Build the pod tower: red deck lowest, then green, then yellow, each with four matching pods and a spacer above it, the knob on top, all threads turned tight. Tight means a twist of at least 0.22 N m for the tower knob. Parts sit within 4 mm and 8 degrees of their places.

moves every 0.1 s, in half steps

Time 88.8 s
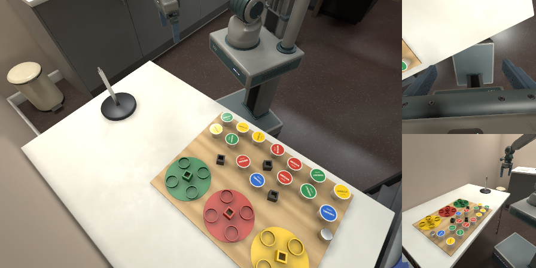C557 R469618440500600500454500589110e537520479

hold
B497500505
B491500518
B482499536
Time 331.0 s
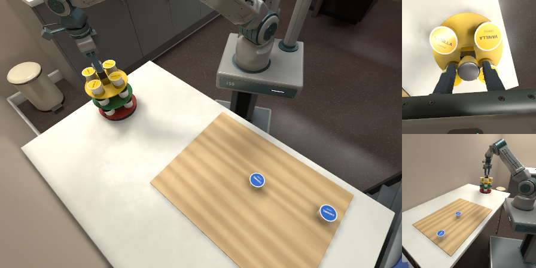C557 R403629411498600501441498581044e490553406

R498500501500390497500
R500500500502390499500
R502500499502390499500e500488520
R500498500502396499500
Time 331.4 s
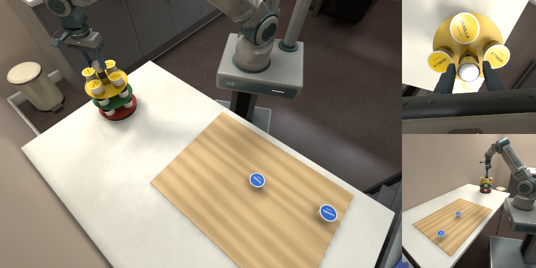C557 R403629411499600501401499517044e489550412

R498500501500432500500
R500500500500478500460
R503500500500538500460
R500500500498584501465
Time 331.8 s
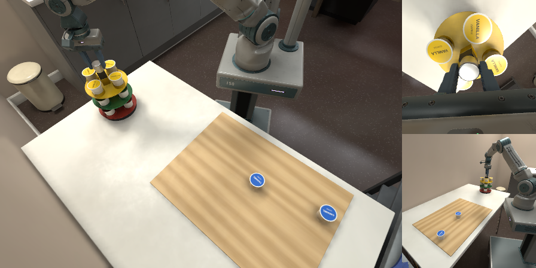C557 R403629411499600501400499497034e489550413

R500500500498608501500
R500500500500612503500e504514469
R500500500500610503500
R500500500500610503500
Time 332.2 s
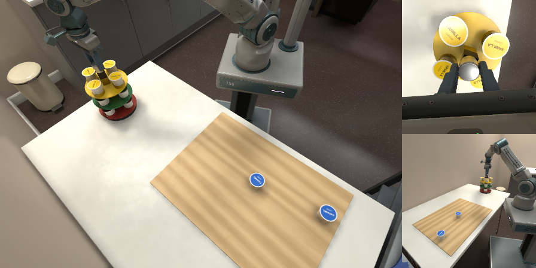C557 R403629411500600500425500567034e489552408

R500500500500612503500
R500500500500612503500
R500500500501610502500e503518468
R500500500501610502500
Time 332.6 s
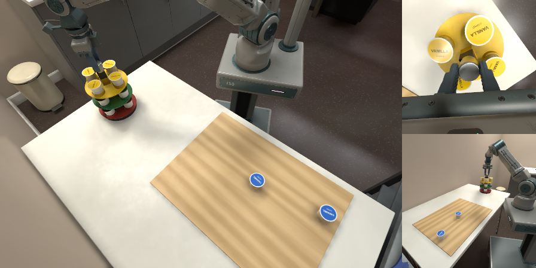C557 R403630411499600500484500599034e489555403

R500500500501610502500
R500500500501612502500
R500500500501612502500e501524472
R500500500500610503500
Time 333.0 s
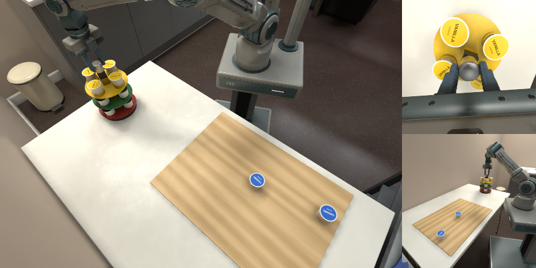C557 R403629411499600500566500575034e490559398

R500500500500610503500
R500500500500610503500
R500500500500612503500e499524476
R500500500500612503500
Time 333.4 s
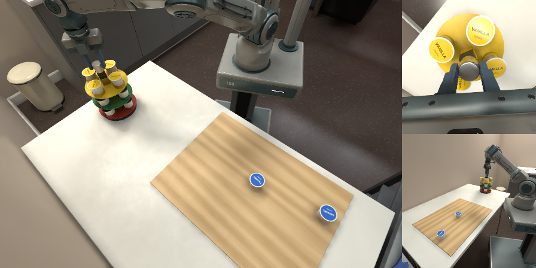C557 R403629411500600501600500508034e489564393

R502502499498612504500
R502502499499610506500
R503502500501610504500e502526476
R503502500501612502500
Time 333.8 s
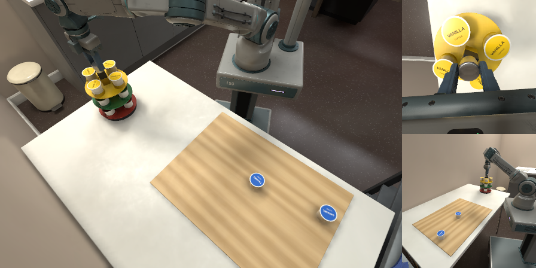C557 R402629411499600500577501436034e489568390

R503502500501612502500
R502502499501614502500
R502502499500616503500e497526482
R502502499498608501500
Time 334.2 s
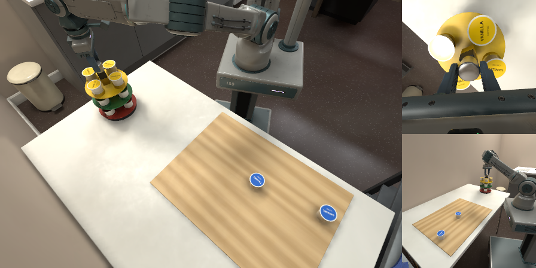C557 R402629411499600501511501401036e488573386

R502502499500572500500
R502502499500532500500
hold
hold
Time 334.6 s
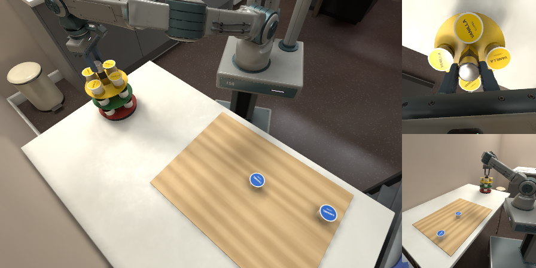C557 R403629411498600501481501402034e488575385

R502502499500502500526
hold
hold
hold
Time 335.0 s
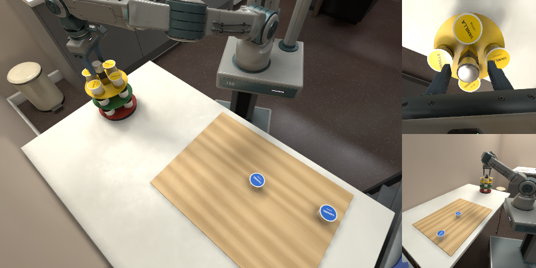C557 R403630411498600501480501402060e488575385

R500496503
R500482503
R501464502
R508438501500498500500
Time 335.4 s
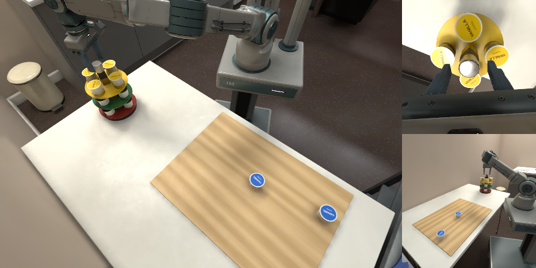C557 R403625411498600501480501402060e488573386

R520418503499494498500e516466511
R546420511500484500500
R569436518500474500500
R587458519500470500500
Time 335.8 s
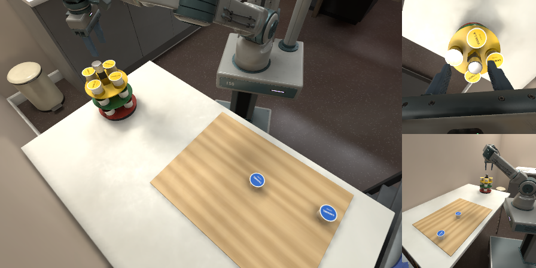C557 R413610414498600500493500400060e496564386

R590472522500468500500
R573486517502474499500
R552490513502482499500
R525496506e519492495
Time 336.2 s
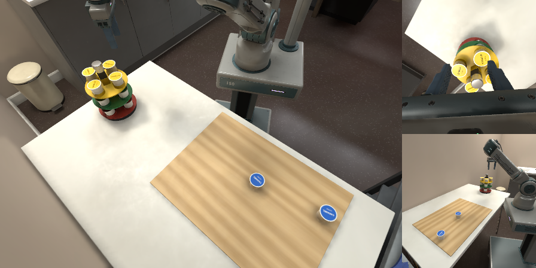C557 R426608417498600500508501400060e509555383

R510500503499496498500e505502496
Re498504497
hold
hold
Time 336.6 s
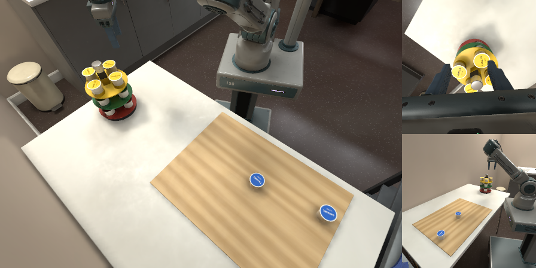C557 R427608417499600500510500400060e510555383

R500500500
hold
hold
hold
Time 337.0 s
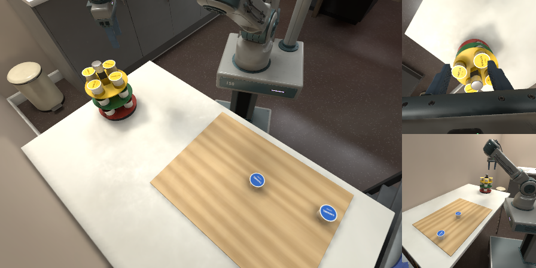C557 R427608417499600500510500400060e510555383

hold
hold
hold
hold
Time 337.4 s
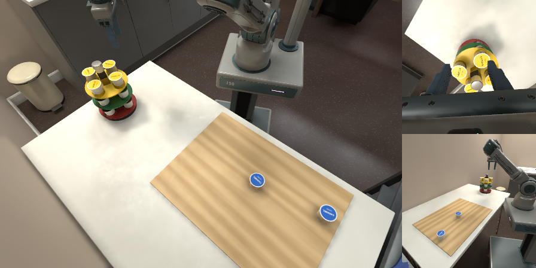C557 R427608417499600500510500400060e510555383

done
